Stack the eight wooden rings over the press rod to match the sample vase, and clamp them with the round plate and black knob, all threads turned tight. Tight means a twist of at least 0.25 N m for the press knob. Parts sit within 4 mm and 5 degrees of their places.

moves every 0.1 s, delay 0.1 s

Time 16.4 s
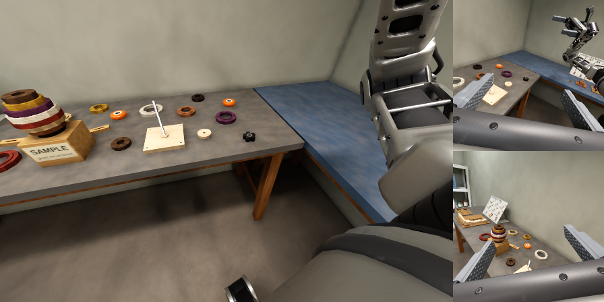C543 R490480331416507553547462579110e579529325 L395505289577513562562501422110e378551214 E471542

hold
R500497500 L500497500
R500490500e500490500 L500490500e500490500
R500482500e500482500 L500482500e500482500
R500477499e499478500 L500477500e500478501
R500477500e498478501 L500477500e500478501
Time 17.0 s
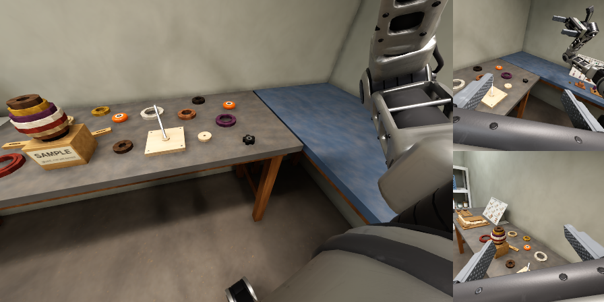C543 R490479331416507553547462579110e579529325 L395504289577513562562501422110e378552214 E471542

R500480500e500480500 L500480500e500480500
R500487500e504485499 L500487500e501485497
L500495500
hold
hold
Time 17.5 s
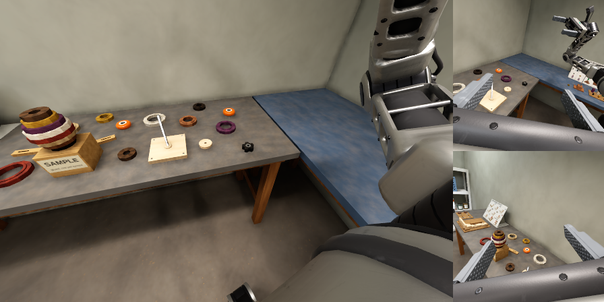C542 R490480331416507553547462579110e580529325 L395506289577513562562501422110e378552213 E471542

hold
hold
B500500501
B501500508
B503500520
B505500533
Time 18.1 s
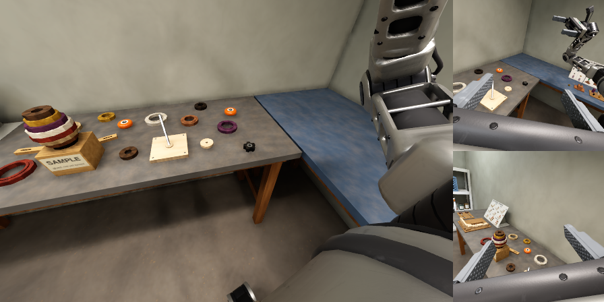C543 R490480331416507553547462579110e580529324 L395505289577514562562501422110e378552214 E471542

R498500500 L499500499 B507500543
L499500499 B508500553
B510501562
B511501568
B511501572
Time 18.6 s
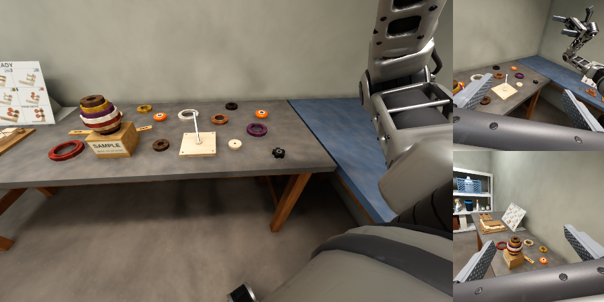C543 R490480331416507553547462579110e582529322 L395505288577513562562501422110e378552216 E471542

L500500499 B511501575
B511501575
B511501573
L500500501 B511500570
B510500564
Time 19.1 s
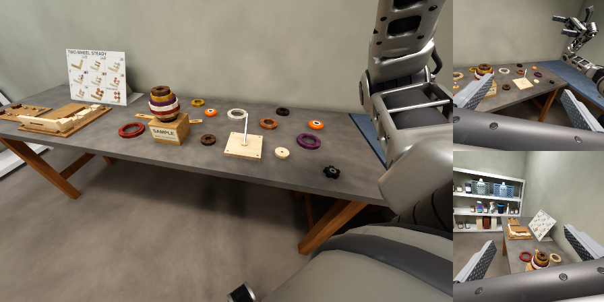C543 R490480331416507553547462579110e582529322 L395505288577513562563501422110e378552216 E471542

B509500556
B507501547
B505501536
L501500500 B504500524
B502500512
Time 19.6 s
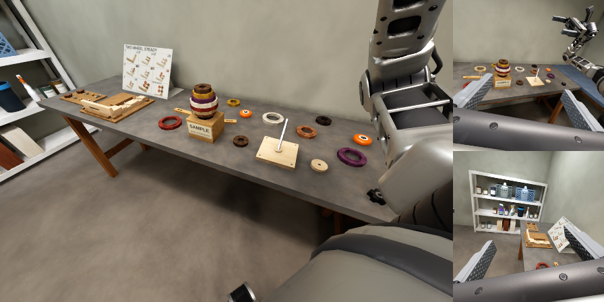C543 R490480331416507553547462579110e580529324 L395505288577513562562501422110e378552214 E471542

R502500501 L502500502 B504500504
B514500500
B528500500
B540500500
B550500500
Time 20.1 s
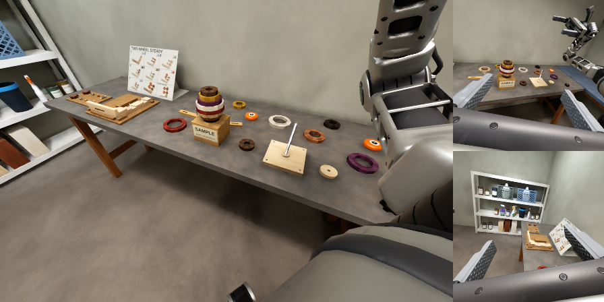C542 R490480331416507553547462579110e580529323 L395505289577513562563501422110e379552212 E471542

B557500501
L499500501 B560500501
B560500501
B556500501
B549500500
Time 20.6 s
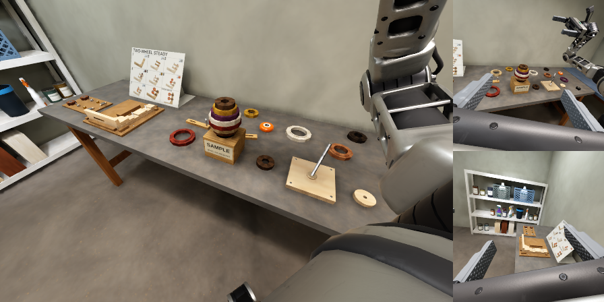C543 R490480331416507553547462579110e581529322 L395505289577514562562501422110e380551211 E471542

B540500500
B528500500
B515500500
B505500498
B502500491
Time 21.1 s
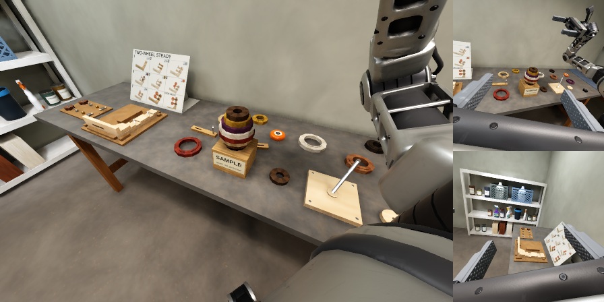C543 R490480331416507553547462579110e580529324 L395505289577514562562500422110e378551213 E471542

B505500479
B510500468
L501501502 B515499458
R501500501 B518499449
L501500502 B520499441
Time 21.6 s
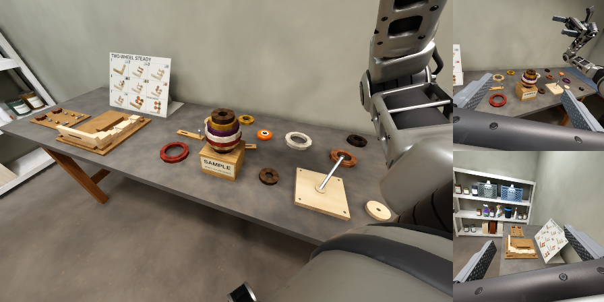C542 R490480331416507553547461579110e578529326 L395505289577513562562501422110e379552210 E471542

B521499435
B523499430
B524498426
B525498423
R501500500 B525498422
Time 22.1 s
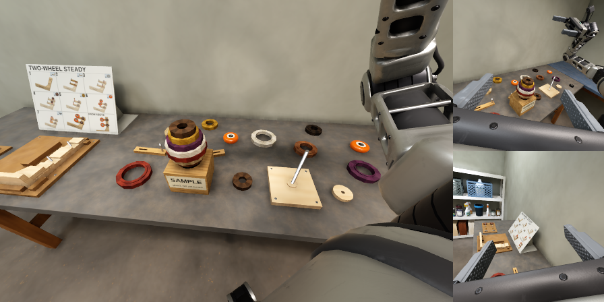C543 R490480331416507553547462579110e577529326 L396505289577513562562501422110e379552209 E471542

R501500500 B524498423
B524498426
B523499430
B521499435
B518499442
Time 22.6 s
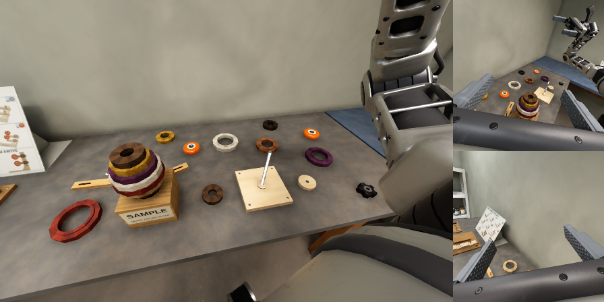C543 R491480331416507553547462579110e578529325 L396505289577514562562501422110e379551209 E471542

R500500499 B516499450
B513499459
L499500499 B510500469
B507500479
R499499499 L499500498 B503500490
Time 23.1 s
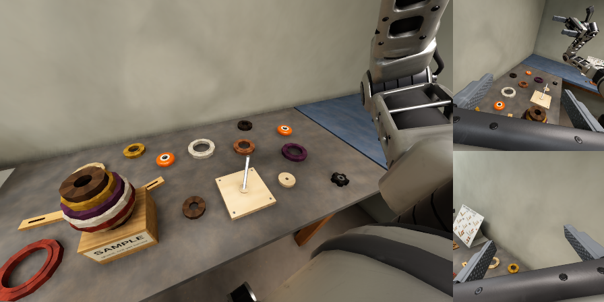C543 R490480331416507553547462579110e579529325 L396505289577514562562501422110e378551212 E471542

hold
hold
hold
hold
L500500500
hold
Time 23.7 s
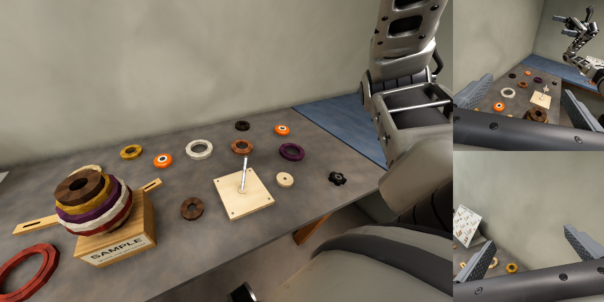C543 R490480331416507553547462579110e579529325 L395505289577513562562501422110e378552213 E471542

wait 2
E512500
E538501
E566502
E581502
E574502
E548501
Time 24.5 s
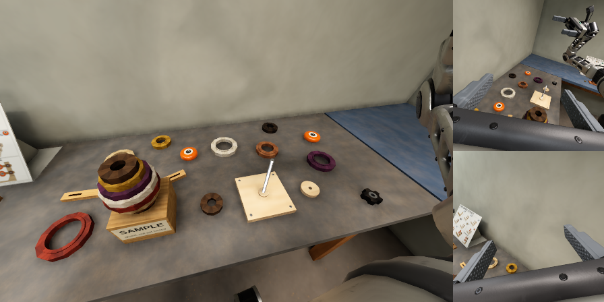C543 R513480330430507571564462567110e599529305 L411505311589513543543501410110e377551241 E484543

hold
hold
hold
hold
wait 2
R508514509497504501500
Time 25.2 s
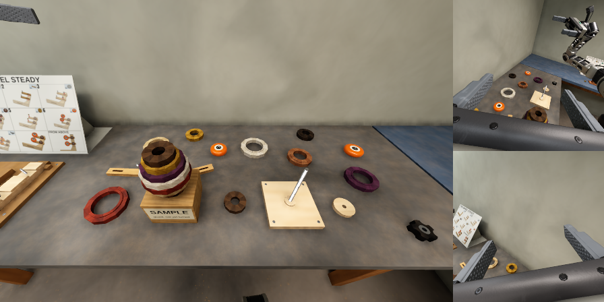C543 R530479327443507582574462555110e610529287 L426505324595513528528501404110e381551262 E494543

R516529519494507502500
R521538525492510502500
R523542527491511502497
R524544528491511503500
R524544528491512503500
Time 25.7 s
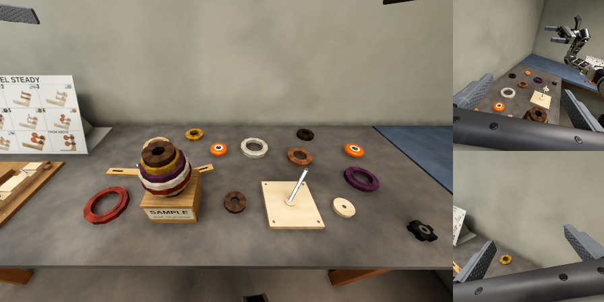C543 R538495337454515588582470548109e616536280 L426505324595513528528501404110e381551262 E494543

R524545528491512502500
R524545528491512502500
R525545528490512503500
R525545528490512503497
R524545527491511502500
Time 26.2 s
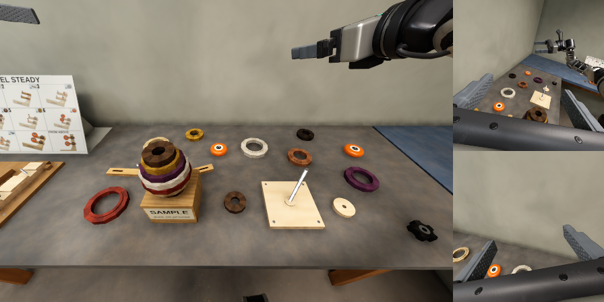C543 R552520352473529592593482533107e620544272 L426505324595513528528501404110e381551262 E494543

R524544527491511502500e500507498
R524544527491512503500e497508502
R524544526491512503500
R524545526490512503500
R524545526490512502497
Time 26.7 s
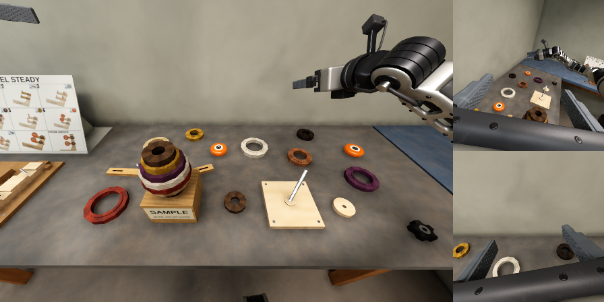C543 R566544367491544590599492514104e619549272 L426505324595514528528501404110e381551262 E494543

R524545526491512502500
R524545526491512503500
R523544526491511503500
R523545525491511502500
R523544525491512502500
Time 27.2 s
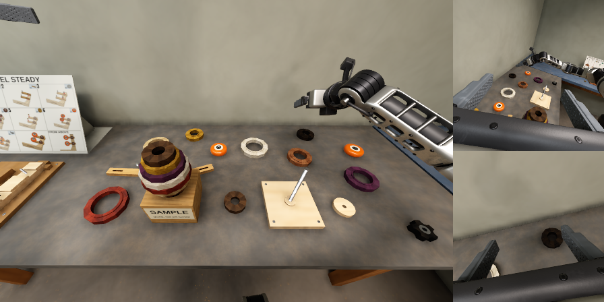C543 R579570382507559580600498492101e612557279 L426505324595514528528501404110e381551262 E494543

R523543526491512503497
R523543525491511503500
R522541524492511503500
R518534520493509502500
R513525515495507501500
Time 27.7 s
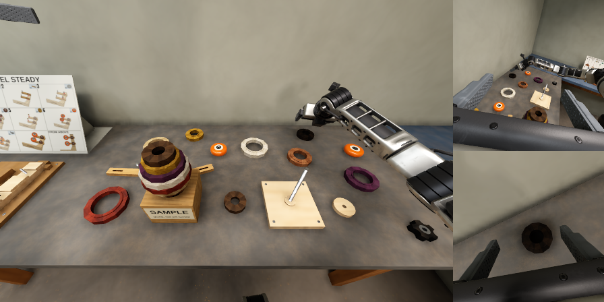C543 R593594395520573565596500471098e599562290 L426505324595514528528501404110e381551262 E494543

R506513509498504500500
R501503503
R500498501500500500500
hold
hold
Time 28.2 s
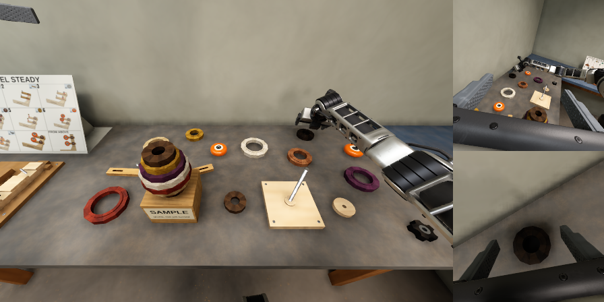C543 R596601399523576560593499464098e592561295 L426505324595514528528501404110e381551262 E494543

hold
hold
R500513500
R499526501
R499529500
R500523500
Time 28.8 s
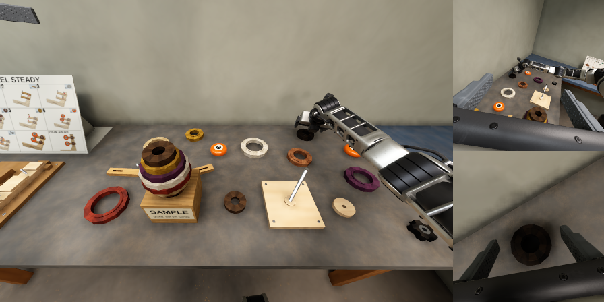C543 R596607400523577560593500465098e591563295 L426505324595513528528501404110e381551262 E494543

R500513500
R500505500
hold
R500500500500500500462
hold
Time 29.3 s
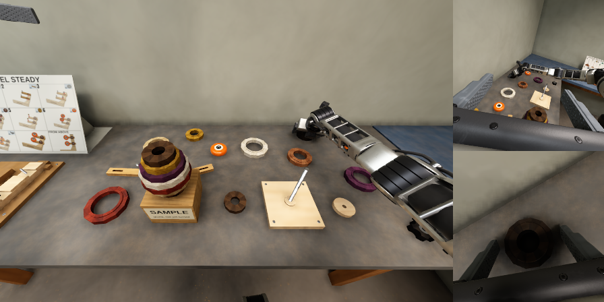C543 R596613400523576560594499465098e589564295 L426505324595513528528501404110e381551262 E494543

hold
hold
R499497500
R497486499500496500500
R494474497500492500500
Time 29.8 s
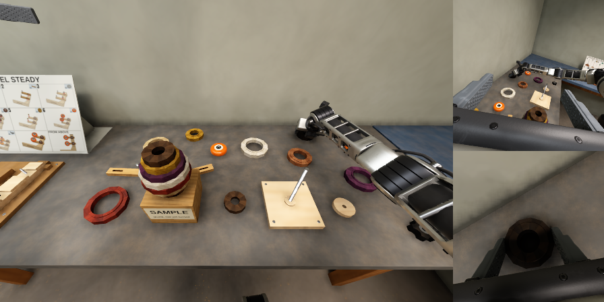C543 R596612400523577560594499465073e589564295 L426505324595513528528501404110e381551262 E494543

R486468491500488501500
R477468486500485501500
R471471482500483500500
R468472481500482500500
R466473480500482500500
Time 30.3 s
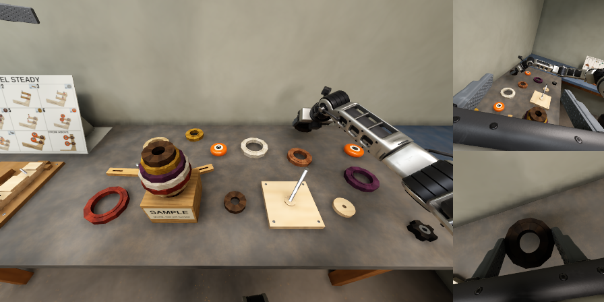C543 R584596393506576565600500491073e599562289 L426505324595513528528501404110e381551262 E494543

R465474478499482500500
R464475477499482500500
R463475477500482501500
R463475477500483501500
R463475476500483500500
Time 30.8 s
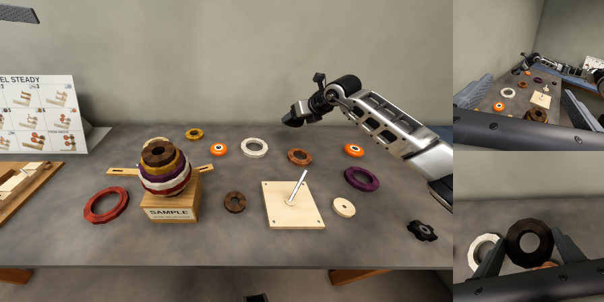C543 R565581381484576563597500525073e605559285 L426505324595513528528501404110e381551262 E494543

R463475476499482500500
R463476476499482500500
R462478476500482501500
R462479475500482501500
R462483474500483500500
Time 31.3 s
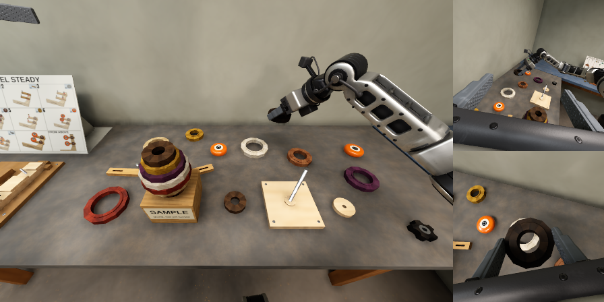C543 R544568368464576554583500555073e606556287 L426505324595513528528501404110e381551262 E494543

R462487474500483500500
R461494474499482500500
R462499475499483500500
R467502478500487500500
R476503483500490500500
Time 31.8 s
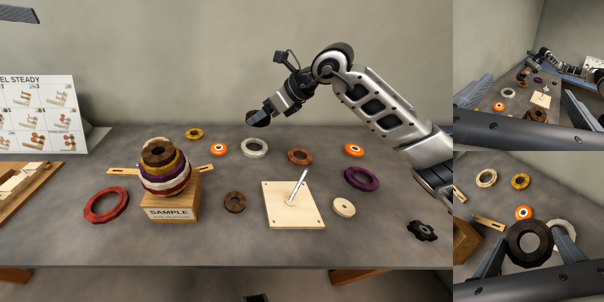C543 R523564354450577540562500579073e600555291 L426505324595513528528501404110e381551262 E494543

R487502491
R496501497500498501500
R500500500
hold
hold
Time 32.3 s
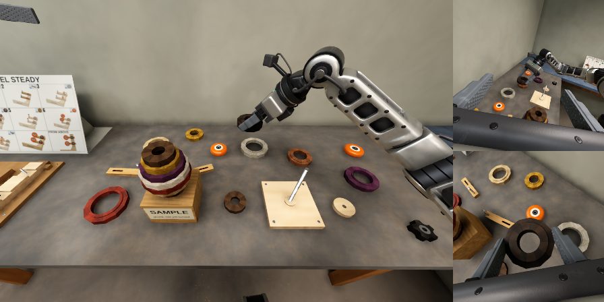C543 R518565351446576536556500583073e598557292 L426505324595513528528501404110e381551262 E494543

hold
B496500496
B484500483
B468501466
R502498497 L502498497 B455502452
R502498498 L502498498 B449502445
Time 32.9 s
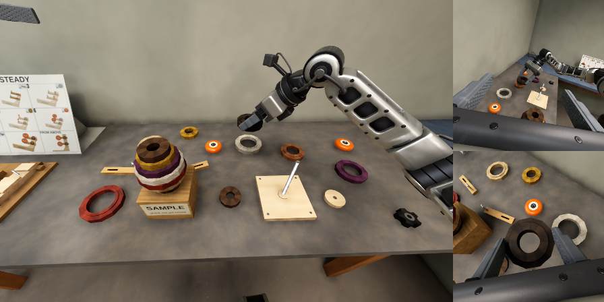C543 R518565351446576536556500583073e598557292 L426505324595513527528500404110e381551261 E494543

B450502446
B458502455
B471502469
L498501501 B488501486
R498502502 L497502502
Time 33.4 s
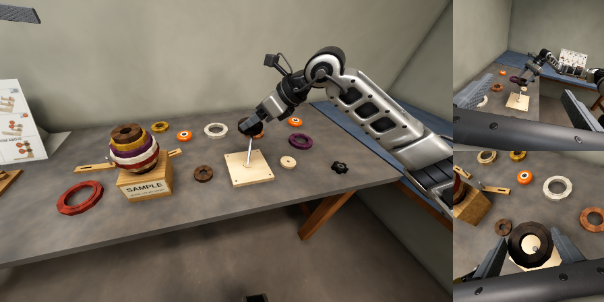C543 R518564351446576536556500583060e598557293 L426504324595514528528501404110e381551262 E494543

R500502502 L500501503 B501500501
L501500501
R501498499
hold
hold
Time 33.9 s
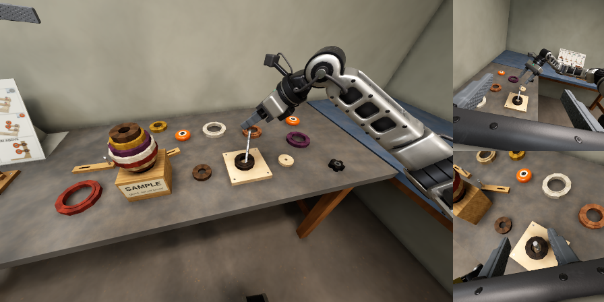C543 R518565351446576536556500583060e598557293 L426505324595513528528501404110e381551262 E494543

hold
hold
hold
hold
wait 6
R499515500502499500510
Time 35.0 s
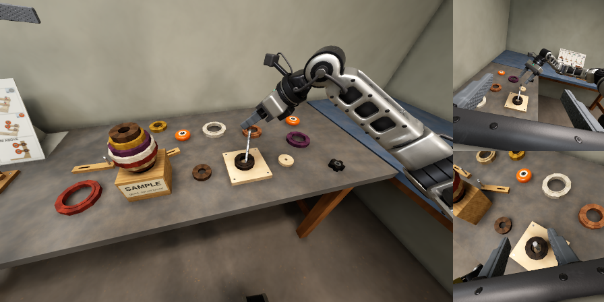C543 R518565351446576536556500583060e598557292 L426505324595513528528501404110e381551262 E494543

R498531500503498499524
R498541500504497499500
R498546500505497499509
R498550500504497499500
R499549500503498499500
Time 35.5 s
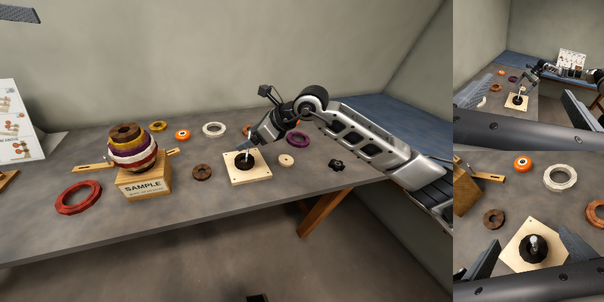C543 R517584351446575539552493585093e600564287 L426505324595513528528501404110e381551262 E494543

R500545501502499500500
R500539501
R501531500
R502523500
R502512500
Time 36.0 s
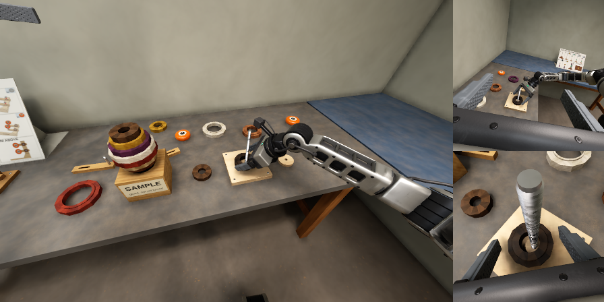C543 R517606351446574540550491586093e600572281 L426505324595513528528501404110e381551262 E494543

R501504500
hold
R500500500500500500467
hold
hold
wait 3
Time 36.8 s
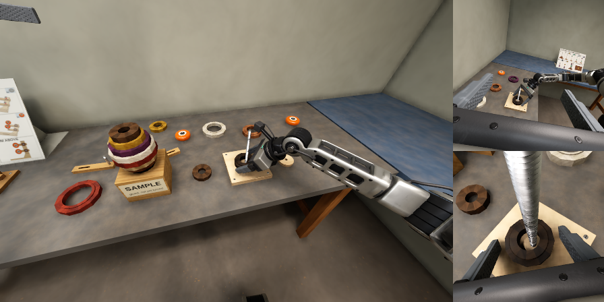C543 R518608351446574540551491586082e600573280 L426505324595513528528501404110e381551262 E494543

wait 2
R500499501
R502496501499502503500
R503493502498503507500
R504494501498504508500
R504497501498504507500
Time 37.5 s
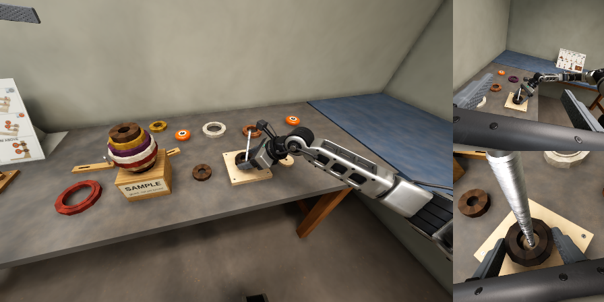C543 R518606352443572540553495585073e601573279 L426505324595513528528501404110e381551262 E494543

R502499501499502505500
hold
hold
hold
R500504500
R500508499500501500500
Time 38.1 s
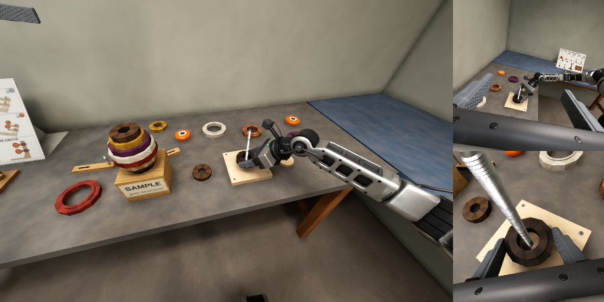C543 R519605352439568541556500583073e602573277 L426505324595513528528501404110e381551262 E494543

R500509499
R500506500
R500503500
hold
hold
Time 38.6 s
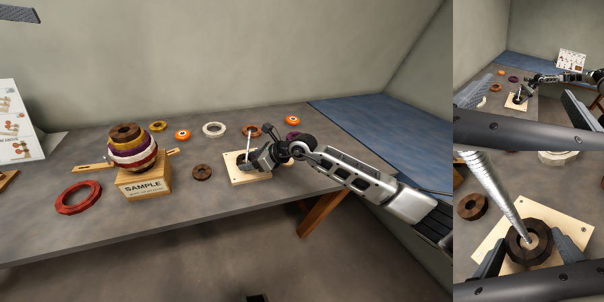C543 R519609352439568542557500582073e602574277 L426505324595513528528501404110e381551262 E494543

R500500500500500500515
hold
hold
hold
R505496496
R515487490
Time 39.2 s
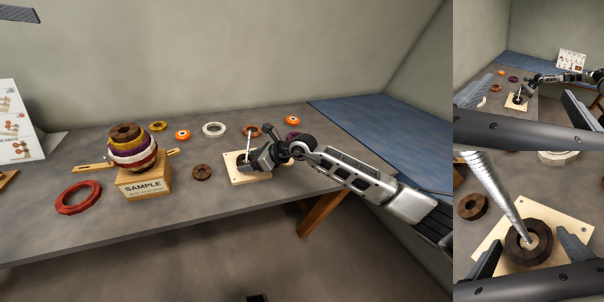C543 R519609352440568542557500582088e602574277 L426505324595513528528501404110e381551262 E494543

R525479488500501500500
R532475490500502500500
R531479505500505500505
R526490528500510500500
R520499545500513500504
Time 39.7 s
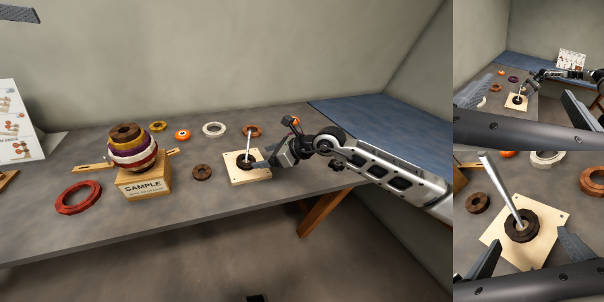C543 R533599349441568544560500580093e612566270 L426505324595513528528501404110e381551262 E494543

R515501551501513500500
R510501551501514500504
R504501551501515500500
R498502552501515500504
R493502552501514500500
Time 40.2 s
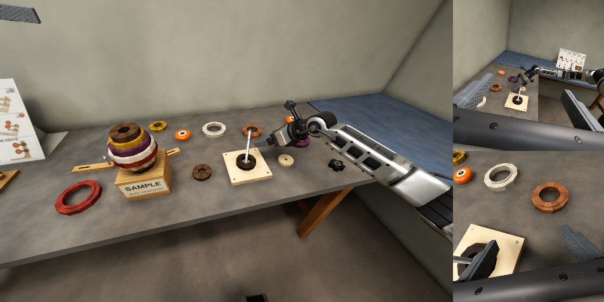C543 R540598375454567558579500562101e602569281 L426505324595514528528501404110e381551262 E494543

R489502550501514500503
R486501547501514500500
R486501541501513500500
R488501533501510500500
R491501522501506500500
